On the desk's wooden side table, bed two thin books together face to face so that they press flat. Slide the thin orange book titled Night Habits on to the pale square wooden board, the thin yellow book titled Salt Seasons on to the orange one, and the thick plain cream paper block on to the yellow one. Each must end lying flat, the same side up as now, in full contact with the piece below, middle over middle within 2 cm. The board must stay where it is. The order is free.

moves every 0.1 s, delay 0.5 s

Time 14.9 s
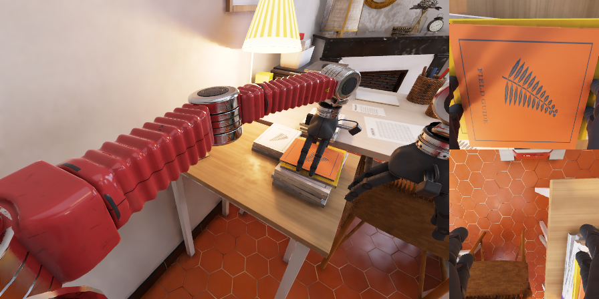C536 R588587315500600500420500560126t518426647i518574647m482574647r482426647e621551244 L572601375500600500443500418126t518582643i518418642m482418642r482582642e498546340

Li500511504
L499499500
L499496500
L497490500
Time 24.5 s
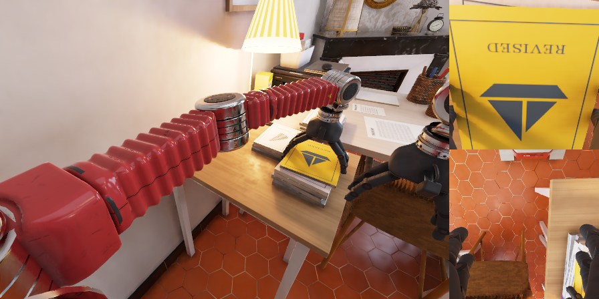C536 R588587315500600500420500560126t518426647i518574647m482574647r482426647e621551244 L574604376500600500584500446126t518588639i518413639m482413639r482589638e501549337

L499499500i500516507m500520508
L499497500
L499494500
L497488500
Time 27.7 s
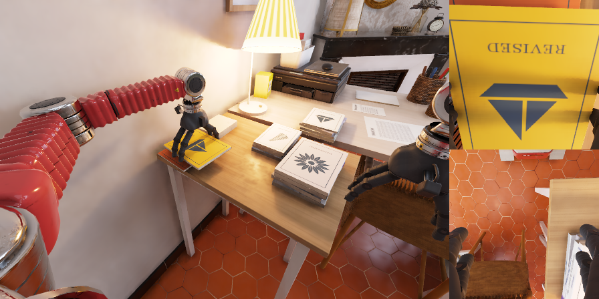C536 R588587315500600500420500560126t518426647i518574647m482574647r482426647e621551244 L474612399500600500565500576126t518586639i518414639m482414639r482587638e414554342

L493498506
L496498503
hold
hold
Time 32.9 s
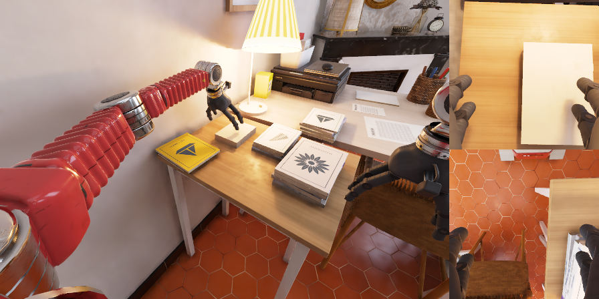C536 R588587315500600500420500560126t518426647i518574647m482574647r482426647e621551244 L506604439525591533580500440124t518570647i518430647m482430646r482570647e446554351

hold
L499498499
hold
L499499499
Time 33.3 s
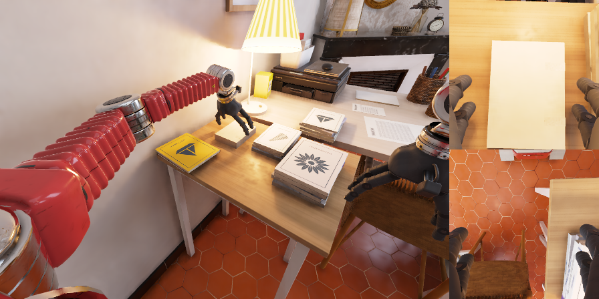C536 R588587315500600500420500560126t518426647i518574647m482574647r482426647e621551244 L513606434524591533580500440123t518570647i518430647m482430646r482570647e447555351

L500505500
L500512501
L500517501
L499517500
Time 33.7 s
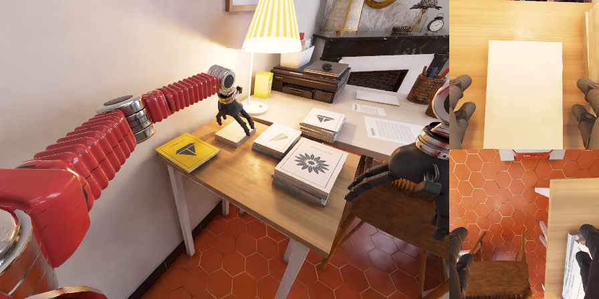C536 R588587315500600500420500560126t518426647i518574647m482574647r482426647e621551244 L513606434525591533580500440123t518570647i518430647m482430646r482570647e447555351

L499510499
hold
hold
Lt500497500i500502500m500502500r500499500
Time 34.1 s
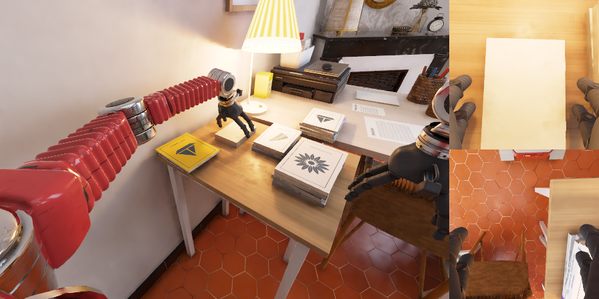C536 R588587315500600500420500560126t518426647i518574647m482574647r482426647e621551244 L513611434525591533580500440123t518570647i518430647m482430646r482570647e448557351

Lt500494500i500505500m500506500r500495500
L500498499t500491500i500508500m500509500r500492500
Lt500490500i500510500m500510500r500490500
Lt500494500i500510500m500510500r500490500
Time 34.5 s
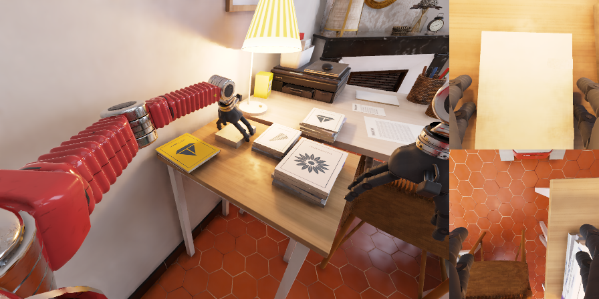C536 R588587315500600500420500560126t518426647i518574647m482574647r482426647e621551244 L513614434525591533580500440123t518570647i518430647m482430646r482570647e448559351

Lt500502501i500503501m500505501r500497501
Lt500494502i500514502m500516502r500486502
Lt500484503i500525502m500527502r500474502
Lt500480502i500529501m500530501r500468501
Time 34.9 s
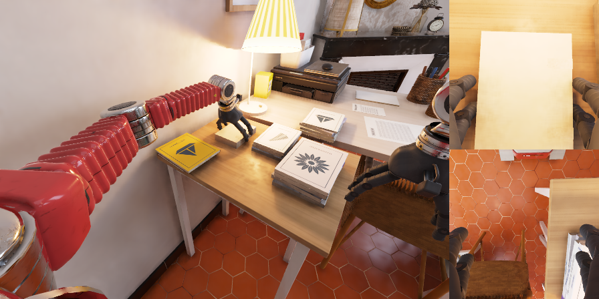C536 R588587315500600500420500560126t518426647i518574647m482574647r482426647e621551244 L514614434525591533580500440107t518562646i518438647m482439646r482562647e448559350

hold
hold
L500497499t500482502r500469501
L500494499
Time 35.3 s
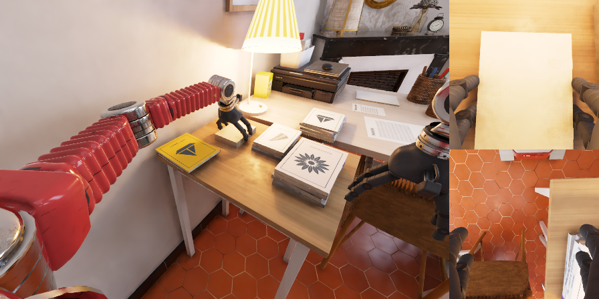C536 R588587315500600500420500560126t518426647i518574647m482574647r482426647e621551244 L513614434525591533580500440105t518562647i518441647m482441647r482562647e448559350

L500487499
L498480499500499500500
L494478496501494500500
L489479492500489500500
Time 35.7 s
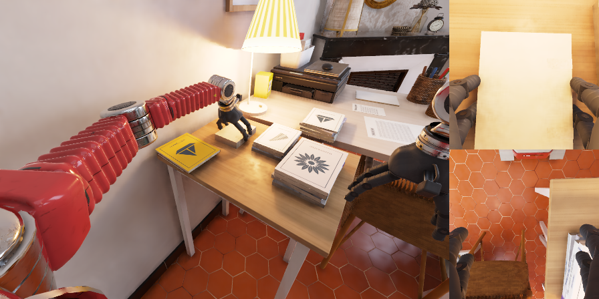C536 R588587315500600500420500560126t518426647i518574647m482574647r482426647e621551244 L514613434525591533580500440104t518561648i518441647m482441647r482561647e448559350

L487484490500485500500
L487488490500483500500e485493499
L487492488500481500500e486494499
L486494488500481500500
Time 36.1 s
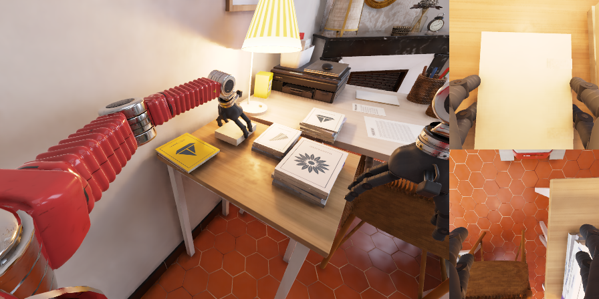C536 R588587315500600500420500560126t518426647i518574647m482574647r482426647e621551244 L513608434523591534582500443104t518561648i518441647m482441647r482561647e446556351

L485496488500481500500
L485496489500481500500
L485497489500481500500
L486497489500481500500
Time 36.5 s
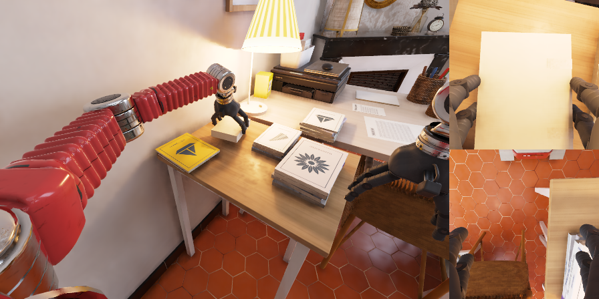C536 R588587315500600500420500560126t518426647i518574647m482574647r482426647e621551244 L507603430515591538593500464104t518561648i518441647m482441647r482561647e439554350

L486498488500481500500
L485497489500481500500
L485498489499482500500
L486498489499482500500
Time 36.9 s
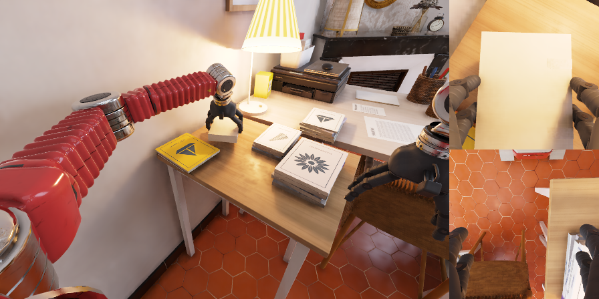C536 R588587315500600500420500560126t518426647i518574647m482574647r482426647e621551244 L501603425503591541600500491104t518561648i518441647m482441647r482561647e435553349

L487498489500481500500
L486498489500481500500
L485498489500481500500
L485499489500482500500
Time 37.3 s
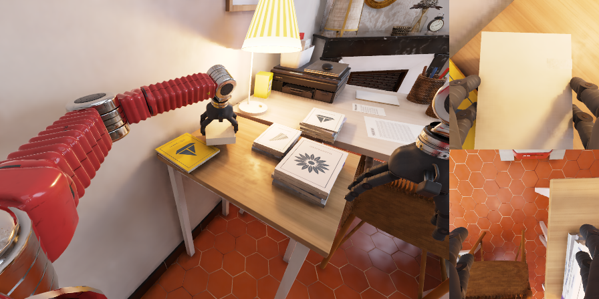C536 R588587315500600500420500560126t518426647i518574647m482574647r482426647e621551244 L494603421492591540598500519104t518561648i518441647m482441647r482561647e433553349

L485499489500481500500
L486499489500481500500
L486500489500481500500
L485501489500482500500
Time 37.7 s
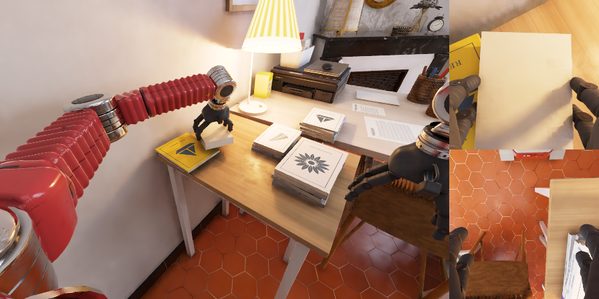C536 R588587315500600500420500560126t518426647i518574647m482574647r482426647e621551244 L488603417482591536589500545104t518561648i518441647m482441647r482561647e431554349

L480504486500488500500
L476505483500493500500
L478504484
L484502488
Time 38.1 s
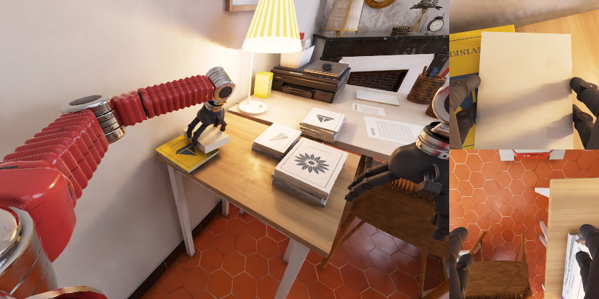C536 R588587315500600500420500560126t518426647i518574647m482574647r482426647e621551244 L482604412473591530574499568104t518561648i518441647m482441647r482561647e430554348

L488501491
L488500491
L489499492
L491499493
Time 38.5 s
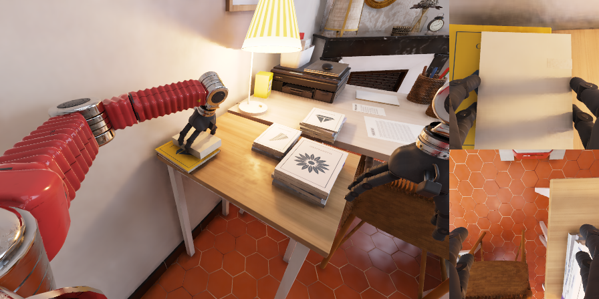C536 R588587315500600500420500560126t518426647i518574647m482574647r482426647e621551244 L473607406469591527564499576104t518561648i518441647m482441647r482561647e423555346

hold
Lt500483501m500530500r500468501
hold
hold
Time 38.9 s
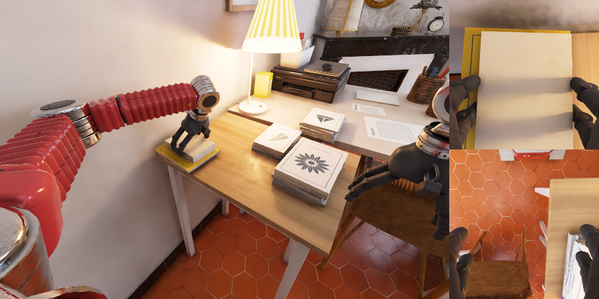C536 R588587315500600500420500560126t518426647i518574647m482574647r482426647e621551244 L469608403469591527565499576104t518561648i518441647m482441647r482561647e417555344

Lt500491501i500514501m500515501r500484502
L499498499t500500501i500500501m500500501r500500501
L499496499t500501500i500499500m500499500r500501500
L499492499
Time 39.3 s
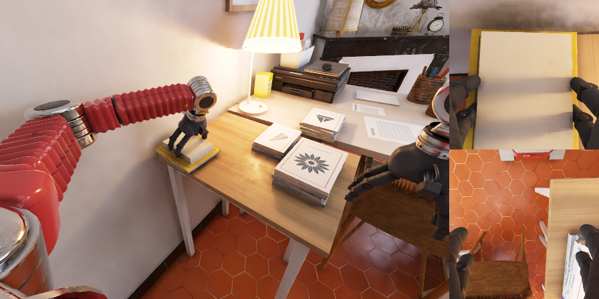C536 R588587315500600500420500560126t518426647i518574647m482574647r482426647e621551244 L467608402469591527565500576104t518561647i518441647m482441647r482561647e416555343

L499482499t500500501i500499500m500499500r500499500
L500472498t500501500r500501500
L501463495t500505500i500495500m500495500r500504500
L503456492t500507499i500491500m500491500r500508500
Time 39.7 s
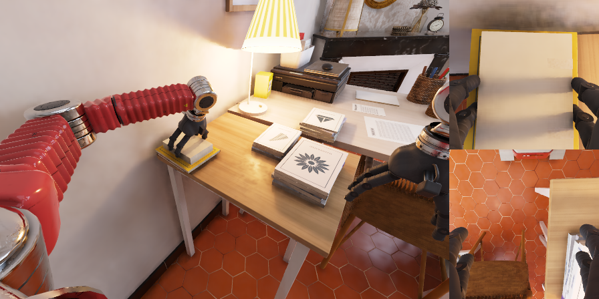C536 R588587315500600500420500560126t518426647i518574647m482574647r482426647e621551244 L467607402469591526565500576108t518564648i518440647m482440647r482563647e416555343

L504455489t500509499i500489499m500488500r500510499e502484502
L505459487i500492499e502481502
L503468488r500502500e501483501
L502476491i500498500e502486501
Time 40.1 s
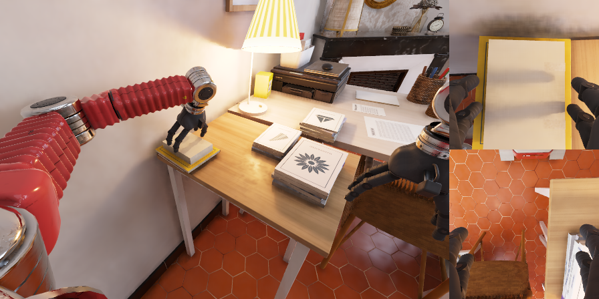C536 R588587315500600500420500560126t518426647i518574647m482574647r482426647e621551244 L468598401469591527565499576111t518565648i518438647m482438647r482565647e416552343

L501485495e500491500
hold
hold
hold
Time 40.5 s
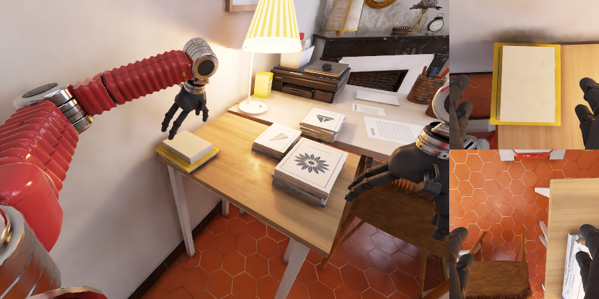C536 R588587315500600500420500560126t518426647i518574647m482574647r482426647e621551244 L469581397469591527565499576126t518574647i518427646m482425647r482575646e416545344

hold
L500499499
hold
hold
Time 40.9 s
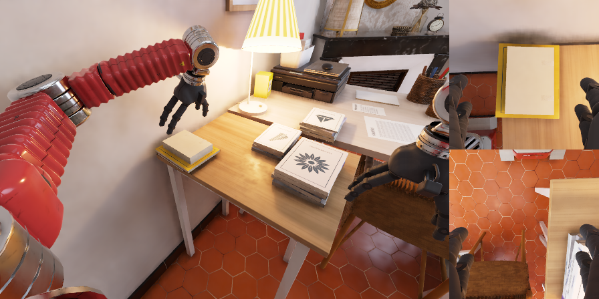C536 R588586315500600500420500560126t518426647i518574647m482574647r482426647e621551244 L470578395469591527565500576126t518574647i518426647m482426647r482574646e416542344

hold
hold
hold
hold
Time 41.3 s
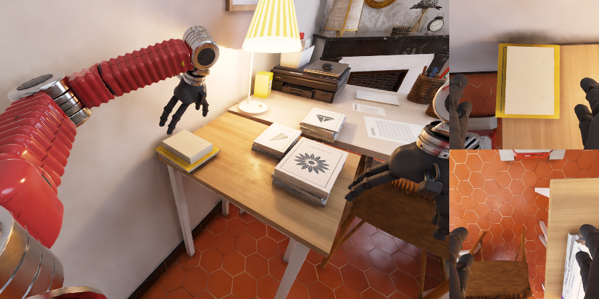C536 R588586315500600500420500560126t518426647i518574647m482574647r482426647e621551244 L470578395469591527565500576126t518574647i518426647m482426647r482574646e416542344

hold
hold
hold
hold
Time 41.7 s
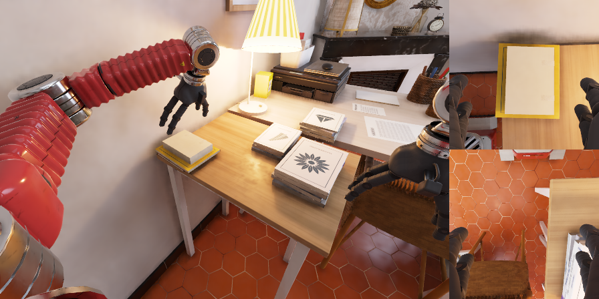C536 R588586315500600500420500560126t518426647i518574647m482574647r482426647e621551244 L470578395469591527565500576126t518574647i518426647m482426647r482574646e416543344

hold
hold
hold
hold
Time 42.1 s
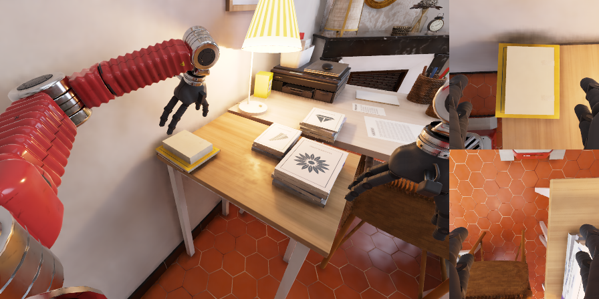C536 R588586315500600500420500560126t518426647i518574647m482574647r482426647e621551244 L470578395469591527565500576126t518574647i518426647m482426647r482574646e416543344

done
